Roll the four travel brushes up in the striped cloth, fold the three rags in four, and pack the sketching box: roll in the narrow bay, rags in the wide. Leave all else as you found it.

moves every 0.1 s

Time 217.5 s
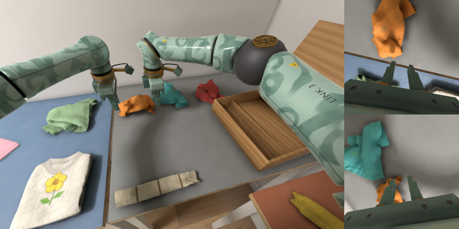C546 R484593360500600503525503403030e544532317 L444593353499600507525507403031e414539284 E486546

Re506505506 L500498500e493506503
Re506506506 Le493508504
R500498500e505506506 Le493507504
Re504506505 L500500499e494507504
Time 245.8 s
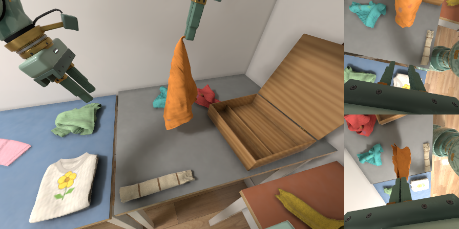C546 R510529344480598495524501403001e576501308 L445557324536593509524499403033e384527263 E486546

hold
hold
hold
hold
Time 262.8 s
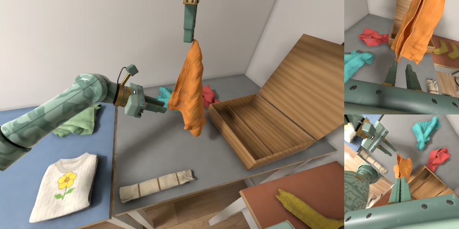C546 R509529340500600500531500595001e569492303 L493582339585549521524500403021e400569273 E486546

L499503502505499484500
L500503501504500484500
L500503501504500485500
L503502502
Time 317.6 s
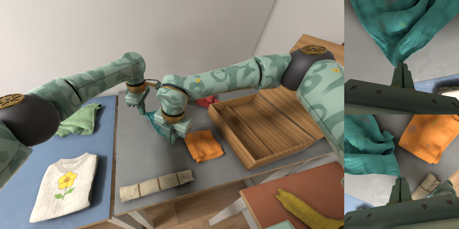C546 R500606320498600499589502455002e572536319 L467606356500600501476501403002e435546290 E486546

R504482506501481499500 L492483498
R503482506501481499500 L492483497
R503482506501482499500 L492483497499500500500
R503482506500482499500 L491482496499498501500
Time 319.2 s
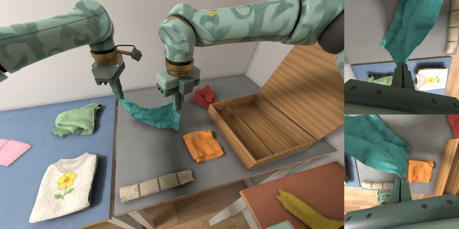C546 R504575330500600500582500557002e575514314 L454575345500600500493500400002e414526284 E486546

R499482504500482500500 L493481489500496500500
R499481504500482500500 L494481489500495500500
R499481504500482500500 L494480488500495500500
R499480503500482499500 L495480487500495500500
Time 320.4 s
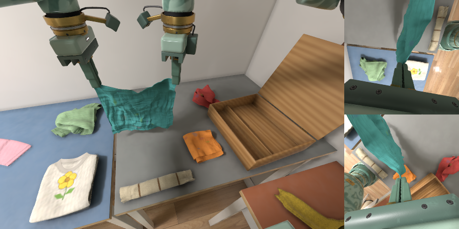C546 R502554334500600500518500598002e571502309 L448554330500600500514500401002e404510274 E486546

R499490501500486500500 L499490489500496500500
R500490500500486500500 L500490489500496500500
R500490500500486500500 L500491489500496500500
R500492500500486500500 L500491489500497500500
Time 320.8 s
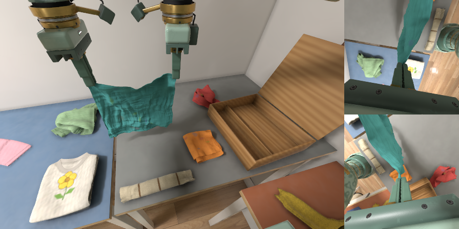C546 R502550335500600500497500600002e570500308 L447550326500600500520500402002e402506271 E486546

R499493500500486500500 L501492490500497500500
R499494500500486500500 L501493490500496500500
R499494500500488500500 L502495490499496500500
R500496499500492500500
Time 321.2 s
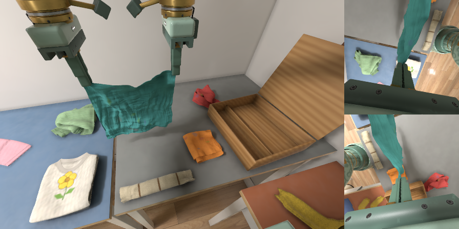C546 R502547335500600500478500597002e569499308 L448547322500600500524500403002e401503268 E486546

L500498498
hold
hold
hold
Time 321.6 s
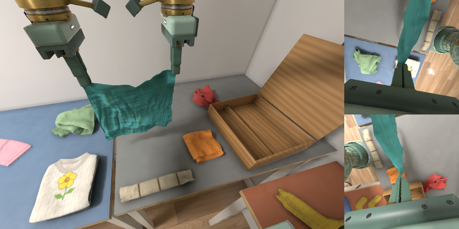C546 R502547335500600500475500597002e569498308 L448547321500600499525499403002e401503268 E486546

hold
hold
hold
hold
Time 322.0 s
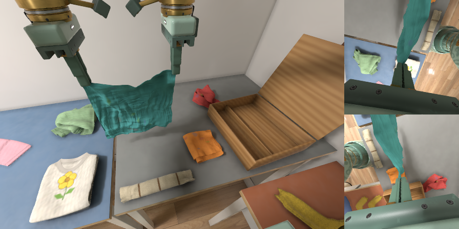C546 R502547335500600500475500597002e569498308 L448547321500600499525499403002e401503268 E486546

hold
hold
hold
hold
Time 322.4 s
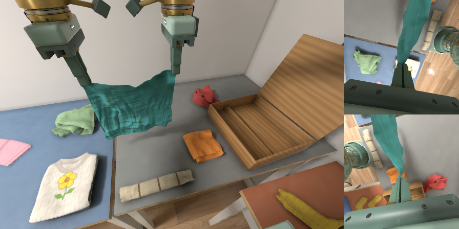C546 R502547335500600500475500597002e569498308 L448547321500600499525499403002e401503268 E486546

hold
R504500493 L503501493
R508502487 L505502486
R510502484 L506502482
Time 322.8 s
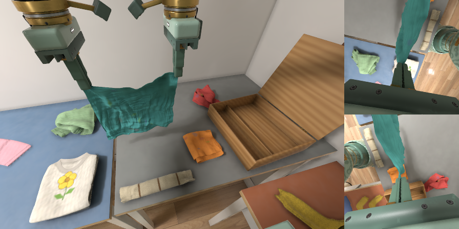C546 R504548332500600500475500597002e571498307 L449547318500600500525500403002e400503267 E486546

R510503483 L507502482
R509504483 L506504482
R509504482 L506505481
R509505480 L507505480
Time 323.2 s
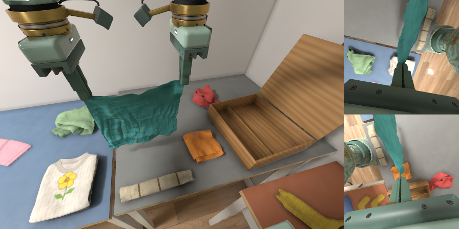C546 R508549325500600500475500597002e577499306 L452549310500600500525500403002e397502264 E486546

R510506479 L507505479
R510507478 L507507478500500500500
R509507478 L507508477
R508507480 L506508479
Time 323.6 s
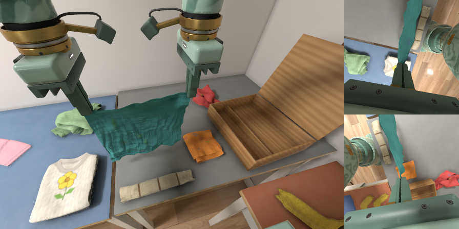C546 R512553316500600500475500597002e583500305 L455553301500600500525500403002e395502262 E486546

R506508483 L505507482
R504508486 L504507486
R503507489 L503507489
R503506491 L503507491
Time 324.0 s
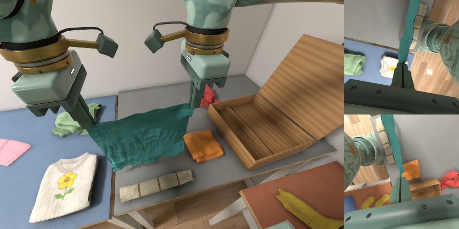C546 R513556311500600500475500597002e586502305 L456556296500600500525500403002e393502261 E486546

R502507492 L502507492
R502507493 L502507494
R501507495 L501507495
R501507497 L501507497
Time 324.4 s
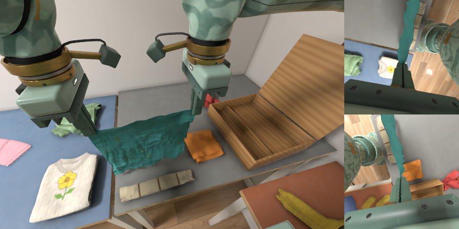C546 R514559308500600500475500597002e586503306 L457559294500600500525500403002e393503261 E486546

R500508498 L501508498
R500508499 L500508499
R500508499 L500508499
R500508501 L499507501
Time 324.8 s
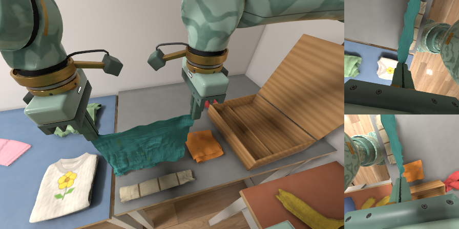C546 R514563308500600500475500597002e586505306 L457562294500600500525500403002e392505262 E486546

R499507504 L499507504
R498507509 L498507508
R497507512 L497507512
R497508513 L496508513
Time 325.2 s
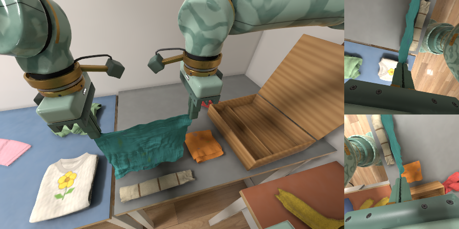C546 R513566312500600499475501597002e586507308 L456566298500600500525500403002e392508263 E486546

R496508514 L496509514
R496510515 L496510515
R496512516 L496512516
R496515517 L496515518
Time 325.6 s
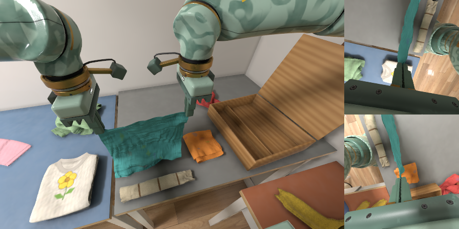C546 R511570319500600499475501597002e583509310 L454570304500600499525499403002e392512266 E486546

R495517518e492505505 L495517519
R495518520e491505505 L495518520
R495518521e493509506 L495518520
R495517520 L495517519
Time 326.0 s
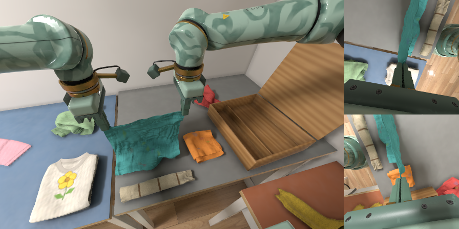C546 R509578327500600499475501597002e580512312 L452578313500600499525499403002e394518270 E486546

R495516519 L495516519
R495515518 L495515518
R496515517 L496515517
R496514517 L496514516
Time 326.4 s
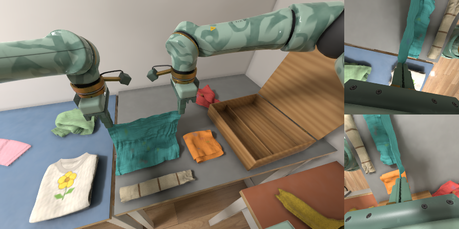C546 R507585335500600499475501597002e576517315 L450585320500600499525499403002e395523273 E486546

R496514516 L496514516
R496513516 L496513516
R496513515 L496513516
R497512515 L496512515
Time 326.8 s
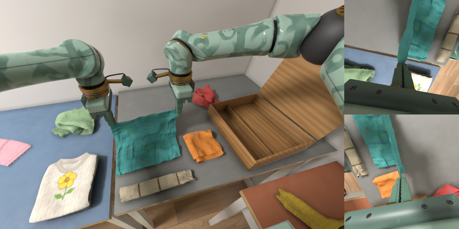C546 R505590342500600499475501597002e572520317 L448590327500600499525499403002e397528276 E486546

R497512514 L496511513
R498507509 L498507508
L499502503
hold
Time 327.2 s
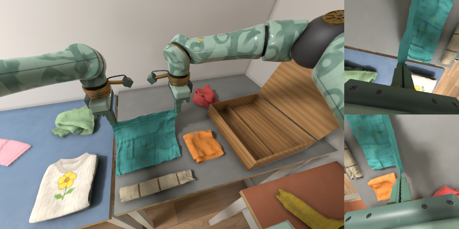C546 R505593345500600500475500597002e570523318 L447593330500600500525500403002e399531277 E486546

hold
hold
hold
hold
R501501495502499500500 L501501494502499500500
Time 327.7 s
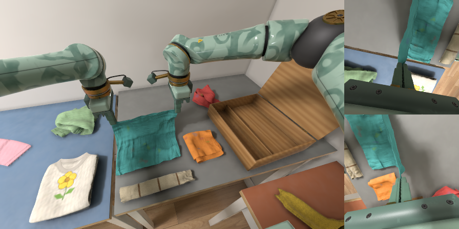C546 R505593345500600500475500597002e570523318 L447593330500600500525500403002e399531277 E486546

R501504490504499501500 L502503489504499501500
R501505487505499501500 L502505485505499501500
R501505486505499501500 L503506485505499501500
R502506486504499501500 L502507484504499501500
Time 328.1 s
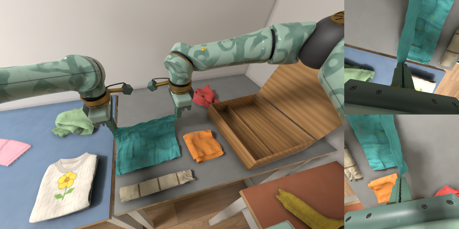C546 R505595340499600507474493596002e573523317 L448595325499600507526507404002e395531275 E486546

R502508485504499502500 L502508484504500501500
R502509484505499502500 L503508483505500501500
R502509482506499502500 L503509481506499502500
R502510482506499502500 L502511480506499502500
